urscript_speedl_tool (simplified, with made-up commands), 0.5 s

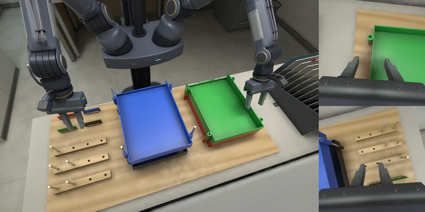R -277 534 246, 5 92 -38, -99 0 -13, 30. L 446 623 401, 12 91 -41, -96 0 -28, 60. Base. Camera 749, 2 85 52, 100 -3 0

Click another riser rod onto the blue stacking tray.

right: speedl(in_tool([0.070, 0.109, 0.193, -0.07, 0.07, 0.16]), a=5)
right: rq_move(184)
left: speedl(in_tool([0.000, 0.001, 0.000, 0.00, 0.00, 0.00]), a=5)
left: rq_move(116)
set_base([0.000, 0.000, 0.000])
